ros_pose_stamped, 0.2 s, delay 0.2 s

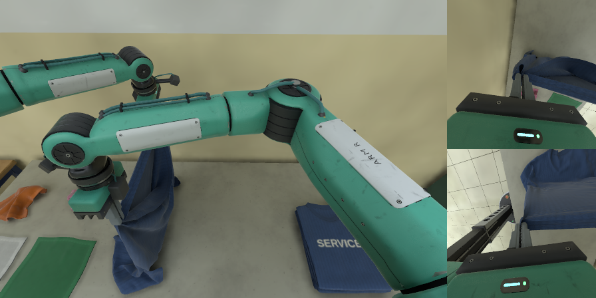R 338 240 1303, -18 0 -98, 98 0 -18, 2. L 719 235 1303, 23 0 -97, -97 0 -23, 4. Base. Head 0 46. Camera 139 2 1730, 69 0 -72, 0 -100 0
right_pose: {position: {x: 0.3379, y: 0.2402, z: 1.3029}, orientation: {x: -0.703, y: -0.705, z: 0.061, w: 0.064}}
right_gripper: {position: 0.0022}
left_pose: {position: {x: 0.7193, y: 0.2350, z: 1.3025}, orientation: {x: -0.701, y: 0.703, z: -0.083, w: 0.083}}
left_gripper: {position: 0.0041}
base: {forward: 0.0000, left: 0.0000, turn_left: 0.000}
head: {pan: -0.002, tilt: 0.799}

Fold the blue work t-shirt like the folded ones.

right_pose: {position: {x: 0.3365, y: 0.2426, z: 1.3032}, orientation: {x: -0.703, y: -0.706, z: 0.063, w: 0.064}}
right_gripper: {position: 0.0016}
left_pose: {position: {x: 0.7186, y: 0.2374, z: 1.3033}, orientation: {x: -0.701, y: 0.703, z: -0.084, w: 0.084}}
left_gripper: {position: 0.0028}
base: {forward: 0.0006, left: -0.0006, turn_left: 0.000}
